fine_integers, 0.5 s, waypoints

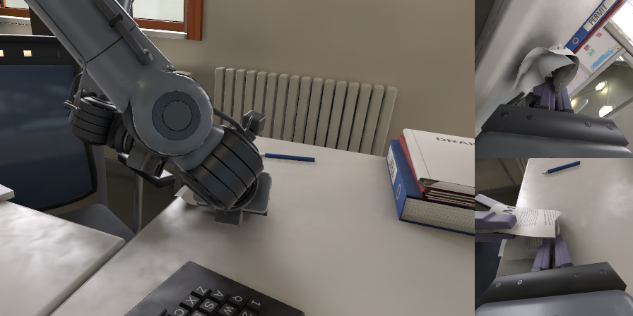R 535 -59 20, 1 79 -62, 100 -1 1, 12. L 472 -33 63, 97 -8 -23, 25 47 85, 6. Base. Camera 599 -557 291, -14 92 -36, 98 18 7
53475,-5896,1951,-16886,-16756,-8310,1200,47199,-3329,6282,10072,15653,6825,632,0,0,0

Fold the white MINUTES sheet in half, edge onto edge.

53217,-5832,1752,-16917,-16778,-8260,1156,47323,-5354,3882,13690,15307,9298,10,-8,-8,-6
